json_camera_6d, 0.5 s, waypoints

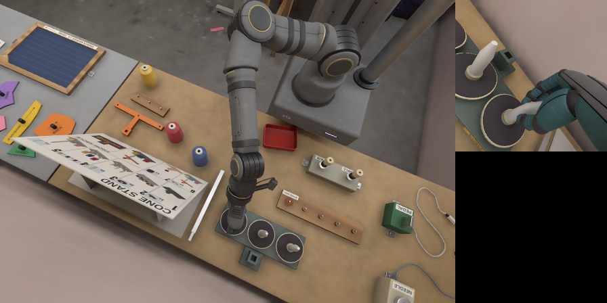R 22 197 656, -5 35 94, -25 90 -35, 12, tips 12 27 104, 18 51 105, 3 51 104. Base. Camera 761, 5 -36 -93
{"arm": {"position": [0.022, 0.197, 0.656], "rotation": [0.968, 0.246, -0.043, -0.246, 0.905, -0.348], "gripper": 0.012, "thumb": [0.012, 0.027, 0.104], "index": [0.018, 0.051, 0.105], "middle": [0.003, 0.051, 0.104]}, "base": [0.000, 0.000, 0.000]}

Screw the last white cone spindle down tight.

{"arm": {"position": [0.022, 0.197, 0.656], "rotation": [0.288, 0.896, -0.337, -0.957, 0.253, -0.145], "gripper": 0.000, "thumb": [0.014, 0.035, 0.102], "index": [0.017, 0.043, 0.102], "middle": [0.003, 0.049, 0.104]}, "base": [0.000, 0.000, 0.000]}
